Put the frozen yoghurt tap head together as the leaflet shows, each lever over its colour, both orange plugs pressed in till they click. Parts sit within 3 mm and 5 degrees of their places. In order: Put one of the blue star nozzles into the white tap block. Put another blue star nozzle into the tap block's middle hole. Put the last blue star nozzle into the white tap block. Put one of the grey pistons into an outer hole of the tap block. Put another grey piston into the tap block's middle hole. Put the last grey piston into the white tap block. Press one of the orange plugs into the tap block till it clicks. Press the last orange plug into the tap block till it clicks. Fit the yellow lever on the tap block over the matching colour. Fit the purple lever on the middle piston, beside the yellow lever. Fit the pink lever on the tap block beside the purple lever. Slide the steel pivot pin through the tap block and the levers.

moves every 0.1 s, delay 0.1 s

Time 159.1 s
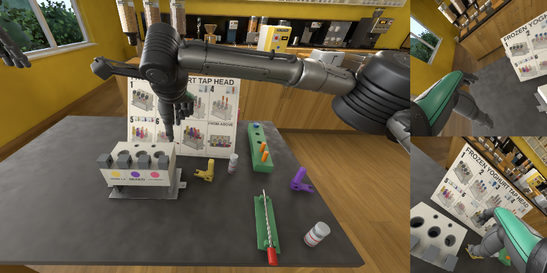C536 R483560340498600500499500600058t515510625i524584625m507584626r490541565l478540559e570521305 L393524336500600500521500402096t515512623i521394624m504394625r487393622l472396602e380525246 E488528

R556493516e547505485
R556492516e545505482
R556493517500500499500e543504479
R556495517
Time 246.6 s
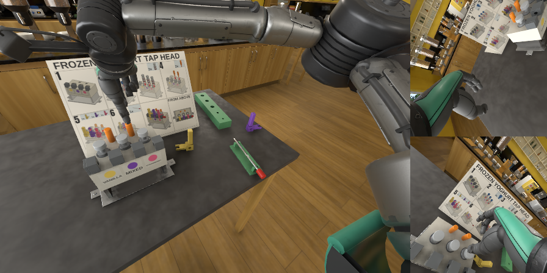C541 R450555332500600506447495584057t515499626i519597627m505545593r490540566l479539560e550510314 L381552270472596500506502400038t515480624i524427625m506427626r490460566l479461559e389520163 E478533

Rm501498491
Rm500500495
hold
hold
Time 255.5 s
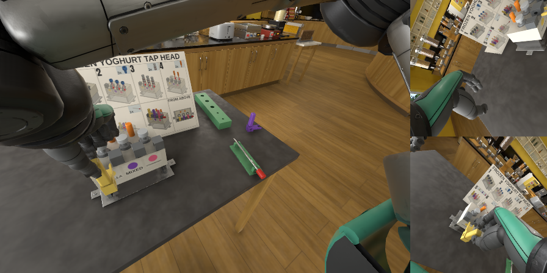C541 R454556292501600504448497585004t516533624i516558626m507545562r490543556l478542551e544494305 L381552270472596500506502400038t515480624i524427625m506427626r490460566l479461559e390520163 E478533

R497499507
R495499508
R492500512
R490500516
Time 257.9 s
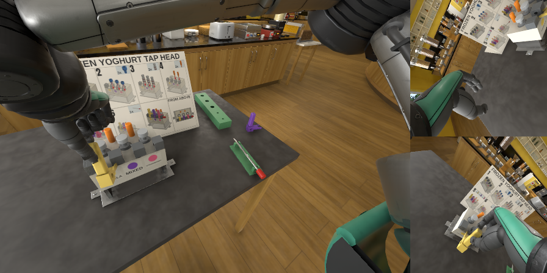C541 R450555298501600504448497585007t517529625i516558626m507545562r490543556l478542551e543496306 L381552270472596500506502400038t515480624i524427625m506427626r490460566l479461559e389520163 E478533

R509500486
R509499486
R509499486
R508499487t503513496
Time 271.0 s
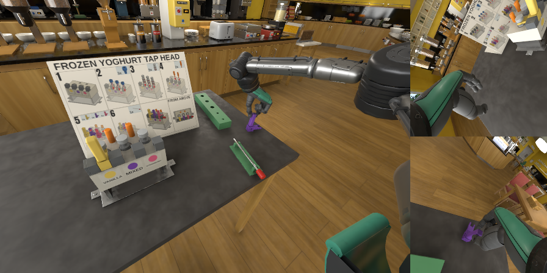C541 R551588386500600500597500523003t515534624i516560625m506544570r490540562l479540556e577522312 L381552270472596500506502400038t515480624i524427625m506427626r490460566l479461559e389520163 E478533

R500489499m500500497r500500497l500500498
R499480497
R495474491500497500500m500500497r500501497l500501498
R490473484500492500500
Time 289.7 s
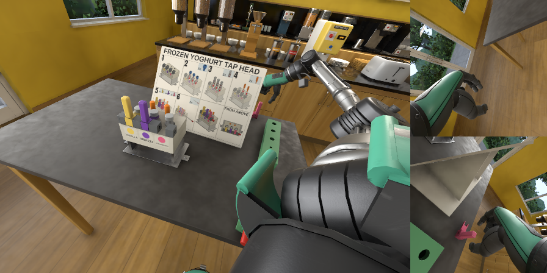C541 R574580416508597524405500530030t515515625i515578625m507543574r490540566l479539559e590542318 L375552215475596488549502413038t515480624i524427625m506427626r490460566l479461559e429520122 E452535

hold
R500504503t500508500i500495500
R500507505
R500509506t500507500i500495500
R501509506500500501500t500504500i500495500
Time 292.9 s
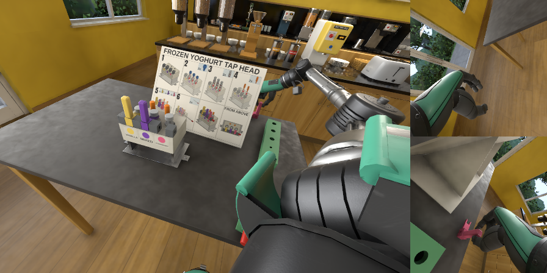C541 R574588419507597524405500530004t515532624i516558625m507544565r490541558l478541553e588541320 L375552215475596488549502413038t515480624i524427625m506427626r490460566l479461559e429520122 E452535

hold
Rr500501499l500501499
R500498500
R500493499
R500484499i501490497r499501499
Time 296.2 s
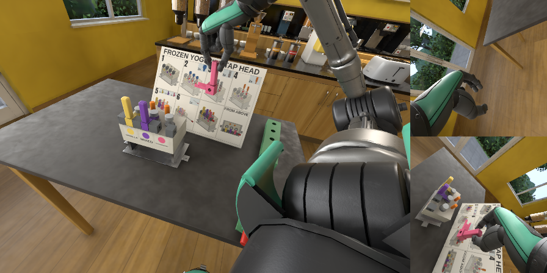C541 R504536354513597522413500550004t515533624i516559625m507545563r489542556l478542551e588538320 L375552215475596488549502413038t515480624i524427625m506427626r490460566l479461559e429520122 E452535

R489515490500501501500
R496507496
hold
R500499500
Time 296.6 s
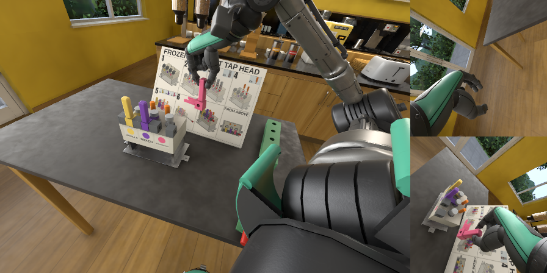C541 R500542350512597522414499551004t515533624i516559625m507545563r489542556l478542551e588539320 L375552215475596488549502413038t515480624i524427625m506427626r490460566l479461559e429520122 E452535

R500499500
B501501498
B502506493
B505513485
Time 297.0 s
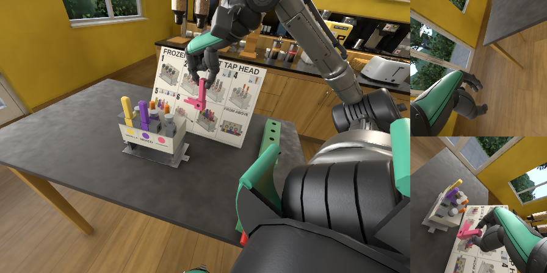C541 R500542350512597522414499551004t515533624i516559625m507545563r489542556l478542551e588539320 L375552215475596488549502413038t515480624i524427625m506427626r490460566l479461559e429520122 E452535

B507520477
B511526469
B513533462
B516539454
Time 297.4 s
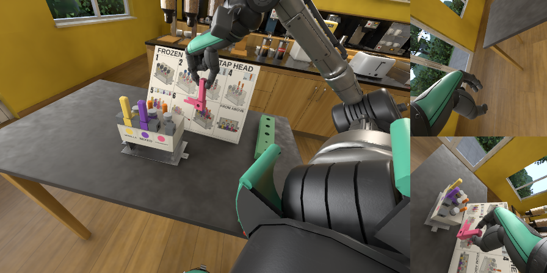C541 R500542350512597522414499551004t515533624i516559625m507545563r489542556l478542551e588539320 L375552215475596488549502413038t515480624i524427625m506427626r490460566l479461559e429520122 E452535

B518544447
B521549441
B524554435
B526558430
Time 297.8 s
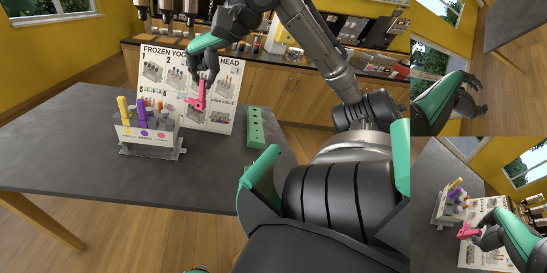C541 R500542350512597522414499551004t515533624i516559625m507545563r489542556l478542551e587539320 L375552215475596488549502413038t515480624i524427625m506427626r490460566l479461559e429520122 E452535

B527562425
B529565422
B530567419
B531568417
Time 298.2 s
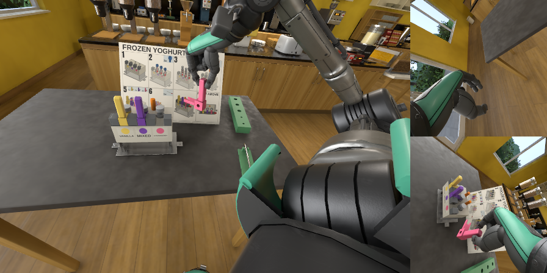C541 R500542350512597522414499551004t515533624i516559625m507545563r489542556l478542551e588539320 L375552215475596488549502413038t515480624i524427625m506427626r490460566l479461559e429520123 E452535

B532569415
B532570415
B532570415
B531569417
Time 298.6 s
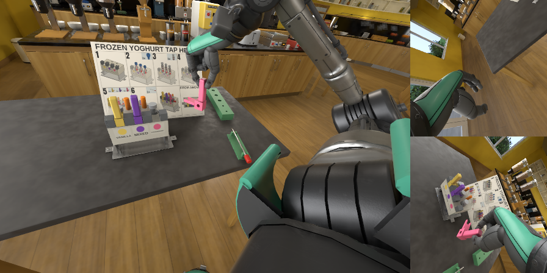C541 R500542350512597522414499551004t515533624i516559625m507545563r489542556l478542551e588539320 L375552215475596488549502413038t515480624i524427625m506427626r490460566l479461559e429520123 E452535

B531568418
B529566421
B528563424
B526559429
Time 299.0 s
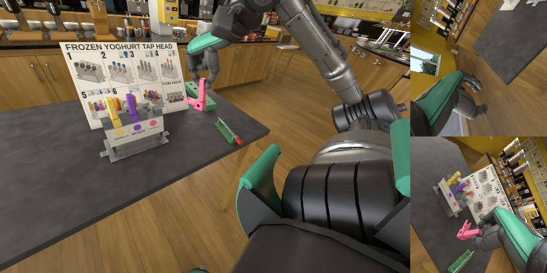C541 R500542350512597522414499551004t515533624i516559625m507545563r489542556l478542551e588539321 L375553215475596488549502413038t515480624i524427625m506427626r490460566l479461559e429520123 E452535

B524555433
B522551439
B520546445
B517540452
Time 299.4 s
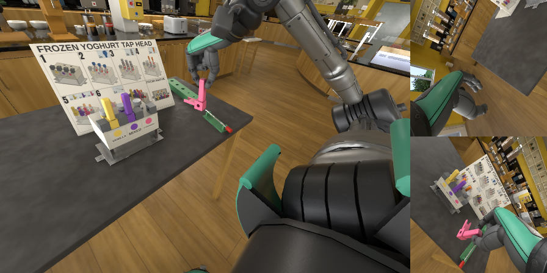C541 R500542350512597522414499551004t515533624i516559625m507545563r489542556l478542551e588539320 L375553215475596488549502413038t515480624i524427625m506427626r490460566l479461559e429520123 E452535

B514534458
B511529466
B508522474
B506515482
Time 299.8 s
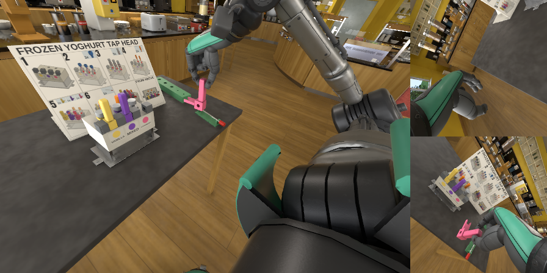C541 R500542350512597522414500551004t515533624i516559625m507545563r489542556l478542551e589539320 L375553215475596488549502413038t515480624i524427625m506427626r490460566l479461559e430520123 E452535

B503508490
hold
hold
hold
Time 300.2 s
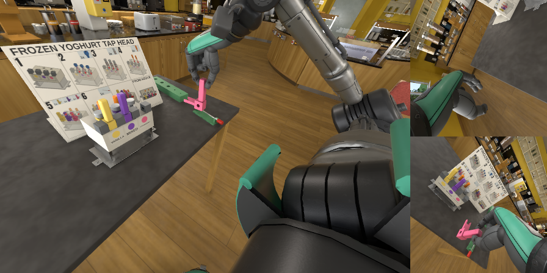C541 R500542350512597522414500551004t515533624i516559625m507545563r489542556l478542551e588539320 L375552215475596488549502413038t515480624i524427625m506427626r490460566l479461559e429520122 E452535

hold
hold
E502500
E519495
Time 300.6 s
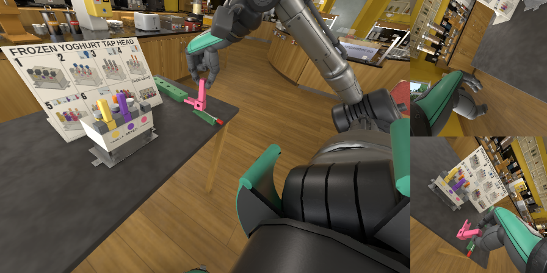C541 R501542350512597522414500551004t515533624i516559625m507545563r489542556l478542551e588539320 L375553215475596488549502413038t515480624i524427625m506427626r490460566l479461559e429520122 E452535

E546488
E573481
E584479
E572482
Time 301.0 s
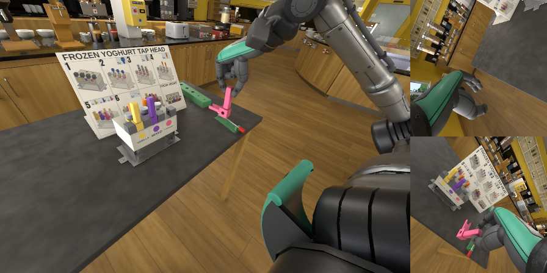C539 R528542346517597518428499569004t515533624i516559625m507545563r489542556l478542551e607539296 L375553243473596494528502404038t515480624i524427625m506427626r490460566l479461559e407521140 E465532

hold
hold
hold
hold
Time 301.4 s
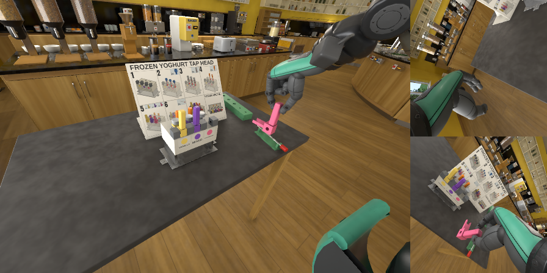C537 R546543339519597515439499580004t515533624i516559625m507545563r489542556l478542551e616540279 L379554262472596498513502401038t515480624i524427625m506427626r490460566l479461559e394521155 E474530

hold
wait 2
R490504503
R479509506500501500500
R465515511500502500500
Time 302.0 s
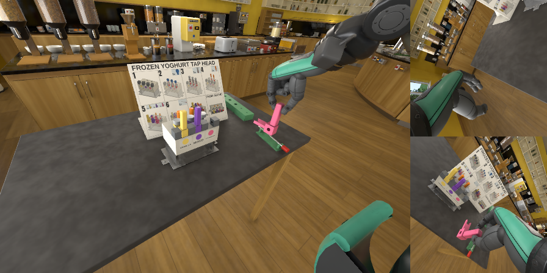C537 R544544340520597515440500580004t515533624i516559625m507545563r489542556l478542551e615538281 L379554262472596498513502401038t515480624i524427625m506427626r490460566l479461559e394521155 E474530

R455518514500503500500
R450521515
R451521515500502500500
R461517512500502500500
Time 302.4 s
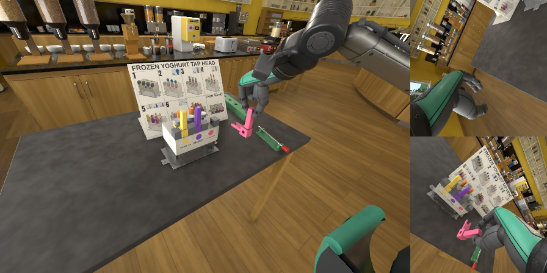C537 R526552345521597514442500582004t515533624i516559625m507545563r489542556l478542551e607528293 L379554262472596498513502401038t515480624i524427625m506427626r490460566l479461559e394521155 E474530

R472511508501502501500
R486506504501501501500
R496502501
hold
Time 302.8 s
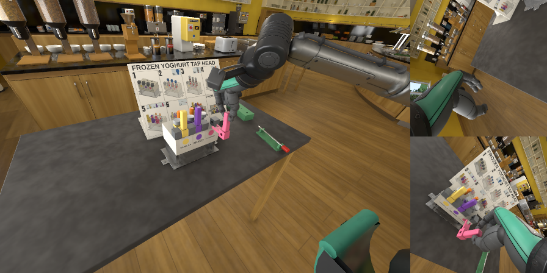C537 R516557348521597514444500583004t515533624i516559625m507545563r489542556l478542551e602526298 L379554262472596498513502401038t515480624i524427625m506427626r490460566l479461559e394521155 E474530

hold
hold
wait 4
R501499500
hold
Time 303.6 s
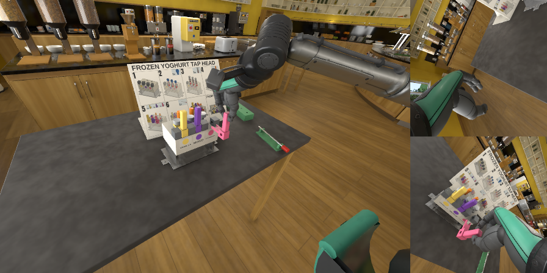C537 R516556348521597514444500583004t515533624i516559625m507545563r489542556l478542551e602526298 L379554262472596498513502401038t515480624i524427625m506427626r490460566l479461559e394521155 E474530

hold
hold
R500501502502500502500
R499503504503500503500
R498503505503501502500
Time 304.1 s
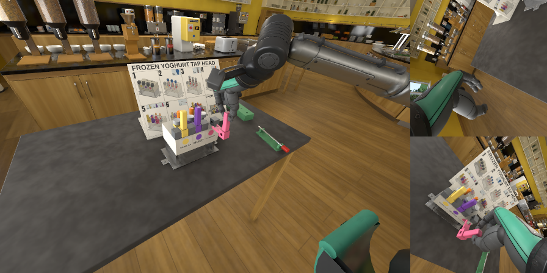C537 R516557349519597516444498583004t515533624i516559625m507545563r489542556l478542551e603527298 L379554262472596498513502401038t515480624i524427625m506427626r490460566l479461559e394521155 E474530

R497501505
R496500506
R496500506
R496500506
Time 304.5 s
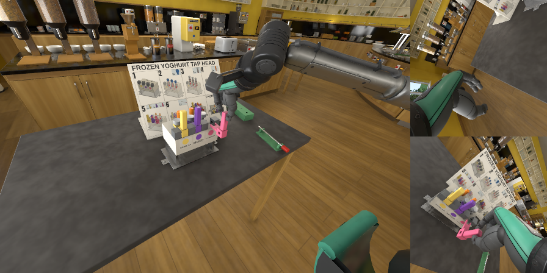C537 R515557351518597517445496583004t515533624i516559625m507545563r489542556l478542551e601526299 L379554262472596498513502401038t515480624i524427625m506427626r490460566l479461559e394521155 E474530

R496499506e497494502
R493499510
R490499514
R488501517
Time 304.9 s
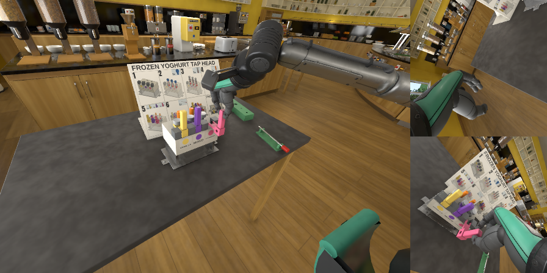C537 R513557355518597517445496583004t515533624i516559625m507545563r489542556l478542551e598524301 L379554262472596498513502401038t515480624i524427625m506427626r490460566l479461559e394521155 E474530

R488501517
R490501515
R492501513
R493500511
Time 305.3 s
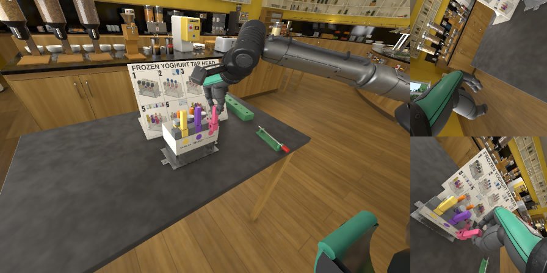C537 R508558361518597517445496583004t515533624i516559625m507545563r489542556l478542551e593522305 L379554262472596498513502401038t515480624i524427625m506427626r490460566l479461559e394521155 E474530

R493500510
R496500506
R498501503
hold
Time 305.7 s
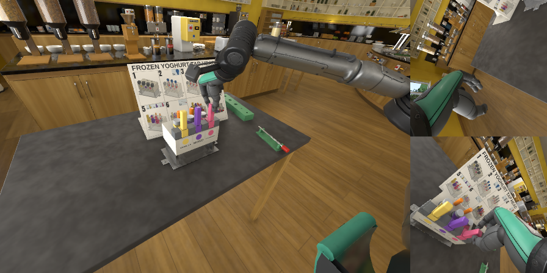C537 R506558365518597517445496583004t515533624i516559625m507545563r489542556l478542551e591522306 L379554262472596498513502401038t515480624i524427625m506427626r490460566l479461559e394521155 E474530

hold
hold
Rt501505499i501494498
Rt499500500i500499500
Rt500499500i500501500
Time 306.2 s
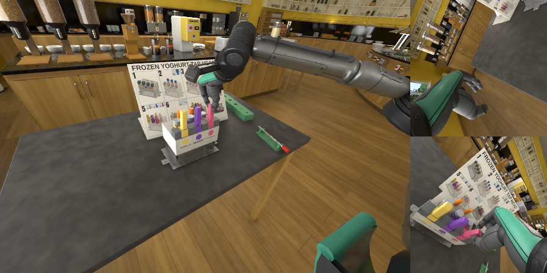C537 R506559365518597517445496583004t515532624i516559625m507545563r489542556l478542551e591522306 L379554262472596498513502401038t515480624i524427625m506427626r490460566l479461559e394521155 E474530

Rt500499500i500502500
Rt501498500i500502500
Rt500498500i499503500
Rt500492500i499509500m500500503r500500503l501498502
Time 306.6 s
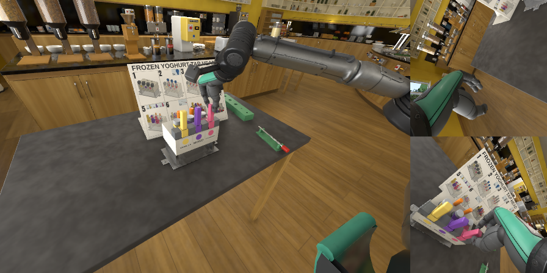C537 R506558365518597517445495583008t515530624i516562626m507545563r489542556l478542551e591522306 L379554262472596498513502401038t515480624i524427625m506427626r490460566l479461559e394521155 E474530

Rt500492500i500509500m500500505r500499504l500499503
Ri500507500m500497506r500498507l501498506
Rt500498500m499499507l500499504
Rm499500506r500500503
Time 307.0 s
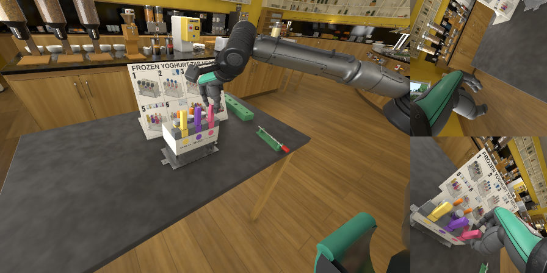C537 R506558365518597517445495583019t515522624i515571626m507543569r490541562l478540555e591522306 L379554262472596498513502401038t515480624i524427625m506427626r490460566l479461559e394521155 E474530

Rr500500502l500500502
Rr500500502
Rm500500501l501500502
Rr500500502
hold
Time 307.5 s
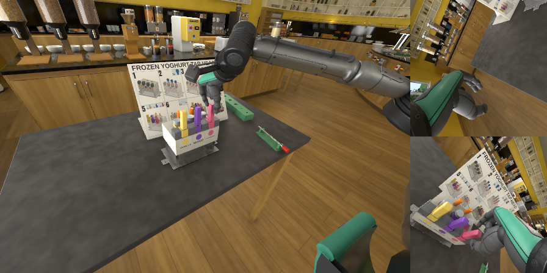C537 R506558365518597517445495583020t515522624i515572626m506543574r490541566l479540559e591522306 L379554262472596498513502401038t515480624i524427625m506427626r490460566l479461559e394521155 E474530

R500496499l500499501
R501490499
R500482500
R500476500
R500475500e497490499
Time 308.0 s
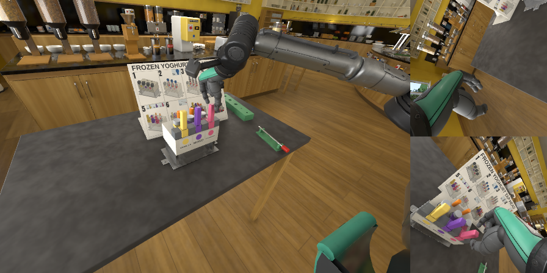C537 R506554365518597517445495583020t515522624i515572626m506543574r490540566l478539560e590520306 L379554262472596498513502401038t515480624i524427625m506427626r490460566l479461559e394521155 E474530

R500479500e498492499
R500487500e499494499
R500494499
hold
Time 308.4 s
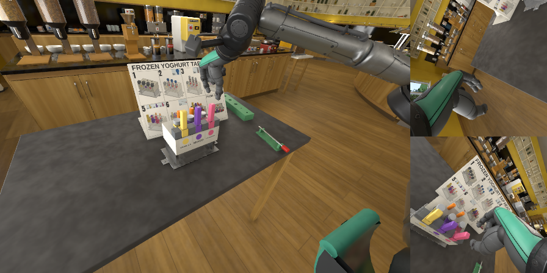C537 R506546365518597517445495583020t515522624i515572626m506543574r490540566l478539560e590517306 L379554262472596498513502401038t515480624i524427625m506427626r490460566l479461559e394521155 E474530

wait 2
Rt500499500i500501500m500500501
Rt500492502i501510502m500501512
Rt500480501i504522501m499510532
Rt500472499i504525499m499538546
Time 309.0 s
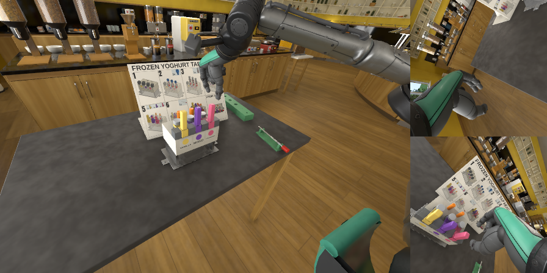C537 R506546365518597517445496583028t515517626i516579627m506543582r490540566l478539560e590518306 L379554262472596498513502401038t515480624i524427625m506427626r490460566l479461559e394521155 E474530

Rt500474497i506523496m501560536
Ri505513497m501550517
Rm501528502
hold
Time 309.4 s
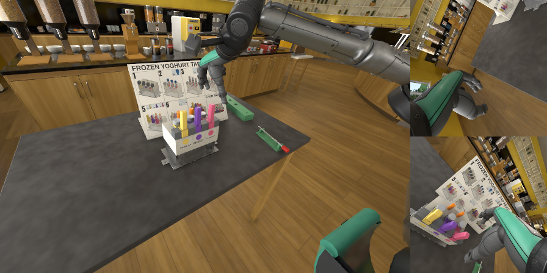C537 R506546365518597517445495583096t515488623i523605624m506601626r490540566l478539560e590518306 L379554262472596498513502401038t515480624i524427625m506427626r490460566l479461559e394521155 E474530

hold
R506503501500503501500t500505501i500490501m500493500
R513507501500508502500t500511501i500484501m500487500
R521512502500513502500t500514501i500485501m500487500
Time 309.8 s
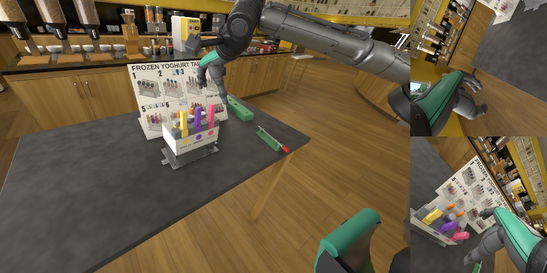C537 R507547365518597517448495585094t515491624i523599625m506601625r490540566l478539560e591519305 L379554262472596498513502401038t515480624i524427625m506427626r490460566l479461559e394521155 E474530

R526515502500516503500t500513500i500488500m500488500
R529517502500518503500t500513500i500489500m500488500
R531518502500519503500t500512500i500495500m500489500
R531518502500520503500t500506500i500496500m500495500
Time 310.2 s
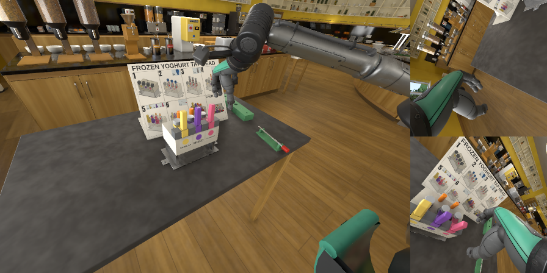C537 R518553366517598513469493595060t515508624i523582625m506585625r490540566l478539560e597523302 L379554262472596498513502401038t515480624i524427625m506427626r490460566l479461559e394521155 E474530

R531518502500520503500t500499500i501500500m501500500
R530518502500519502500t500503500i500496500m500499500r500500499l501500499
R530517502500519502500t500502500i500499500m500498500r501500500l501500500
R530517502501519503500t500503500i500498500m500498500
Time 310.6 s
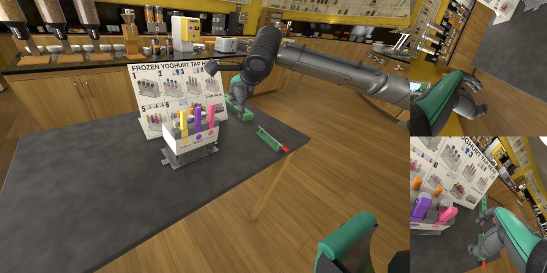C537 R531561367516598509496492600053t515512624i524579625m506581625r490540566l479539559e601527299 L379554262472596498513502401038t515480624i524427625m506427626r490460566l479461559e394521155 E474530

R531518502501520503500i500501500
R531518502500519503500
R530517503500519503500r499500500
R530517503500519503500
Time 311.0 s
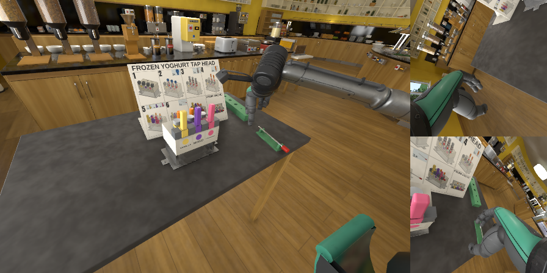C537 R543568367513599505524492597051t515514624i524580625m506580625r491540566l479539560e605531295 L379554262472596498513502401038t515480624i524427625m506427626r490460566l479461559e394521155 E474530

R530518502500520503500
R531518502500520502500
R531517502500519502500
R531517502500519503500
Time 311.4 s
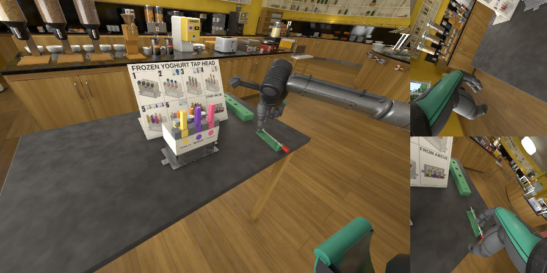C537 R555576368510599502550493586051t515514624i524580625m506580625r490540566l479539560e607534293 L379554262472596498513502401038t515480624i524427625m506427626r490460566l479461559e394521155 E474530

R531517502500519503500
R531518502500519503500
R530518502501519503500
R530518502501519503500
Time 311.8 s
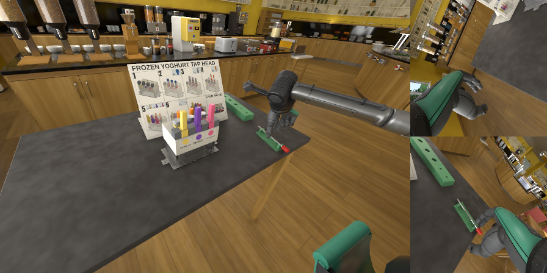C537 R568583369506600500571496570051t515514624i524580625m506580625r490540566l479539560e609536290 L379554262472596498513502401038t515480624i524427625m506427626r490460566l479461559e394521155 E474530

R530517502500519503500
R530517502500519503500
R529516502500518502500
R524513501500515502500
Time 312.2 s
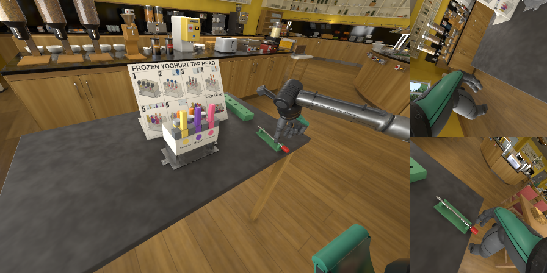C537 R580590370501600500588499548051t515514624i524580625m506580625r490540566l479539560e610537289 L379554262472596498513502401038t515480624i524427625m506427626r490460566l479461559e394521155 E474530

R516509501500510501500
R508505500500505501500
R503501500500502500500
hold
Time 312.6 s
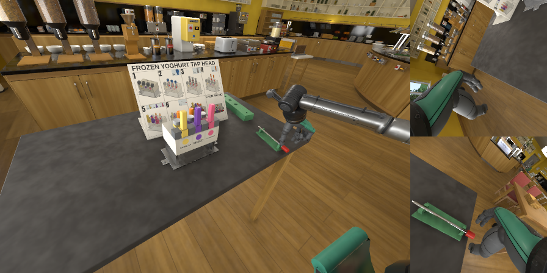C537 R586594370500600500593501537051t515514624i524580625m506580625r490540566l479539560e610538289 L379554262472596498513502401038t515480624i524427625m506427626r490460566l479461559e394521155 E474530

hold
hold
R501510502500498500500t500503500i500497500m500497500
R502519504501497500500t500505500i500495500m500495500
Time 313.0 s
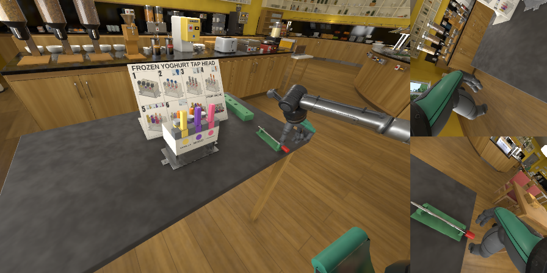C537 R586595371500600500593500537050t515514624i524579625m506579625r490540566l479539560e610538289 L379554262472596498513502401038t515480624i524427625m506427626r490460566l479461559e394521155 E474530

R502521503i500495500
R500517501500499500500t500504500i500495500m500495500
R500511500t500504500i500495500m500495500
R500507500t500504500i500495500m500495500
